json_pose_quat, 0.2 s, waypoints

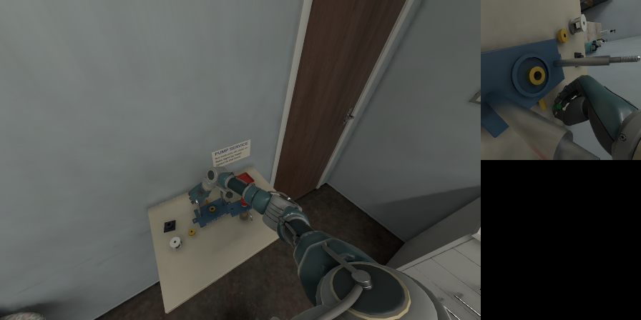R 662 -108 925, 54 -2 -84, -30 93 -21, 8, tips 15 33 124, 21 56 126, 4 56 126, -13 54 122, -28 57 109. Base. Camera 128 -45 1621, 66 -37 -66, -49 -87 0
{"arm": {"position": [0.662, -0.108, 0.925], "rotation": [0.276, -0.176, 0.943, -0.061], "gripper": 0.008, "thumb": [0.015, 0.033, 0.124], "index": [0.021, 0.056, 0.126], "middle": [0.004, 0.056, 0.126], "ring": [-0.013, 0.054, 0.122], "little": [-0.028, 0.057, 0.109]}, "base": [0.000, 0.000, 0.000]}

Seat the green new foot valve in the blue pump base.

{"arm": {"gripper": 0.000, "thumb": [0.016, 0.039, 0.122], "index": [0.021, 0.054, 0.125], "middle": [0.004, 0.056, 0.125], "ring": [-0.013, 0.052, 0.122], "little": [-0.028, 0.053, 0.109]}}
